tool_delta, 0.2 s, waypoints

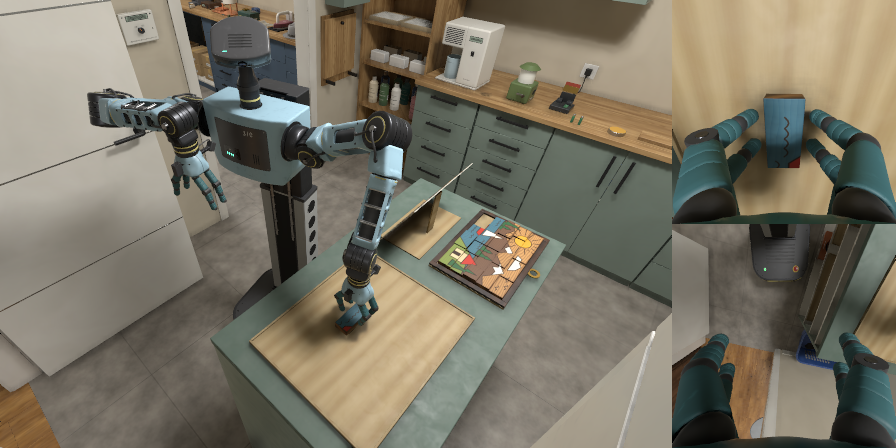R -363 617 814, 0 100 0, 89 0 -46, 112, tips 19 -66 131, 19 66 131, -19 66 131, -19 -66 131. L 73 885 630, 0 100 1, 74 0 -67, 52, tips 19 34 131, 19 -34 131, -19 -34 131, -19 34 131. Base. Camera 1787, 1 66 75, 100 -2 0

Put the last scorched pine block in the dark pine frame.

R500500500 L500500510500500500501t500500500m500500500r500500500 B500500500
